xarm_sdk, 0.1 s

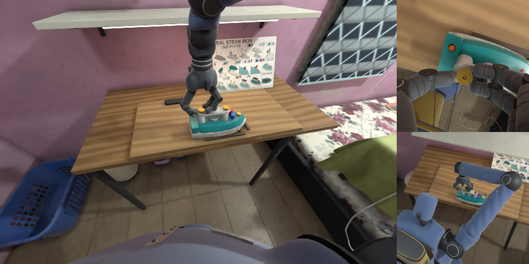R 555 9 133, 0 0 -100, 47 -88 0, 25, tips 0 -24 158, 15 23 160, -15 23 160. Base. Head 3 48. Camera 133 1 480, 67 3 -74, 5 -100 0
arm.set_servo_cartesian([555.3, 9.0, 133.2, 179.8, 0.0, 28.2])
arm.set_gripper_position(137)
arm.move_thumb(0.0, -24.1, 158.3)
arm.move_index(15.2, 23.5, 159.9)
arm.move_middle(-15.2, 22.6, 160.3)
base.move(0.0, 0.0, 0.0)
head.move(2.6, 47.9)

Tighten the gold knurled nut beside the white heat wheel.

arm.set_servo_cartesian([555.2, 9.0, 133.1, 179.9, 0.0, 52.7])
arm.set_gripper_position(140)
arm.move_thumb(0.0, -24.3, 158.3)
arm.move_index(15.2, 23.6, 159.8)
arm.move_middle(-15.2, 22.2, 160.5)
